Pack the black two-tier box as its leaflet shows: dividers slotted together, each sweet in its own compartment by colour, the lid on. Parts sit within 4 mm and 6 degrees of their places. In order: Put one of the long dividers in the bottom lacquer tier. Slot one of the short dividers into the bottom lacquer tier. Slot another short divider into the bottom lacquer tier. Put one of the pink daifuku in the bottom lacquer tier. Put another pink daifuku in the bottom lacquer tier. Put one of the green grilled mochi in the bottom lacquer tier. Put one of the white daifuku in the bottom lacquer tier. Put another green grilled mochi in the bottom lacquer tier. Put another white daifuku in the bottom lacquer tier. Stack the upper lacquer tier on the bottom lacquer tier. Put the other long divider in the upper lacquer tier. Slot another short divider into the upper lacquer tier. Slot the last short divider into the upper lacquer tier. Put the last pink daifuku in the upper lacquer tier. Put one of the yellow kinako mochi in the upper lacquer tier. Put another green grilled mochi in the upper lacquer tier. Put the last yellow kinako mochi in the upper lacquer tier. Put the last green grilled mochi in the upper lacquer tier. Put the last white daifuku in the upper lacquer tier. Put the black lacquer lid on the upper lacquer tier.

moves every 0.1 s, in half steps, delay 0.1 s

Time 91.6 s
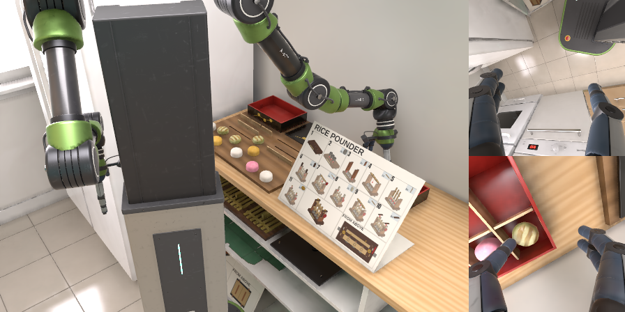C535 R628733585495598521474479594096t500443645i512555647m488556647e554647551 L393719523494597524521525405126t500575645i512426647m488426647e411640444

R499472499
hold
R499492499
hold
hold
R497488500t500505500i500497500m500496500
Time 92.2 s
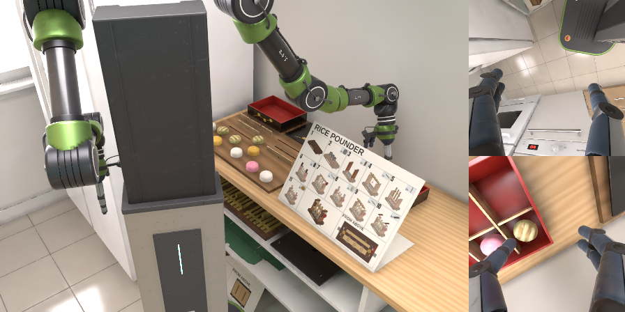C535 R628729585495598521474479594096t500443645i512555647m488556647e553648551 L393719523494597524521525405126t500575645i512426647m488426647e411640444

R497478500t500513500i500489500m500488500
R490462504497498500500i500489500
R480446508497496500500t500512500i500489500m500488500
R455430516497490500500t500511500i500489500m500489500
R427422526496482498500t500503500i500498500m500498500
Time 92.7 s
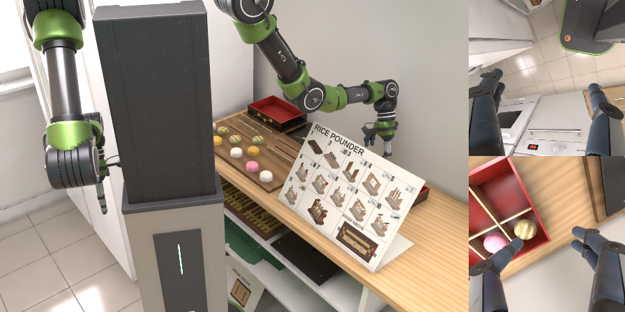C535 R626723586495598520473480594069t500457645i512544647m488543647e549650550 L393719523494597524521525405126t500575645i512426647m488426647e411640444

R392428533494476500500t500507500i500495500m500495500
R369440538493472498500t500501500i500499500m500499500
R352462540493470498500t500504500i500496500m500497500
R344482539492468497500t500501500m500497500
R341502536490468495500t500503500m500498500
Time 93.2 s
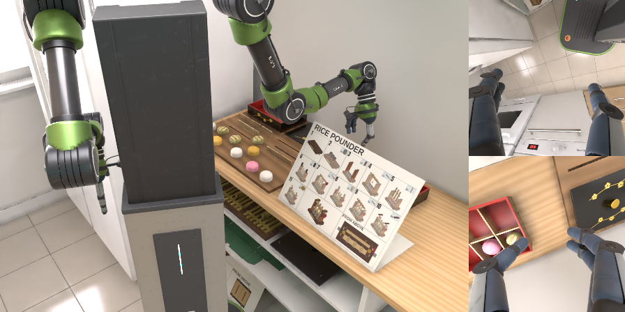C535 R604712592494599515457484589058t500463645i512538647m488538647e531659546 L393719523494597524521525405126t500575645i512426647m488426647e411640444

R341518533490468495500t500506499i500496499m500495499
R340528526490470495500t500499500i500498500m500499500
R341536515490470495500t500498500i500499500
R341542501490472495500
R344546485492472494500
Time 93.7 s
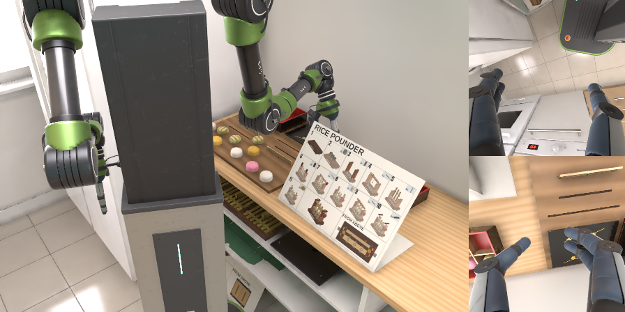C535 R576715598495600507440491580053t500465645i512535647m488535647e516663539 L393719523494597524521525405126t500575645i512426647m488426647e411640444

R349548464493476495500
R355548445494478497500
R365546426494482497500
R374544412496484498500
R386540407497486497500
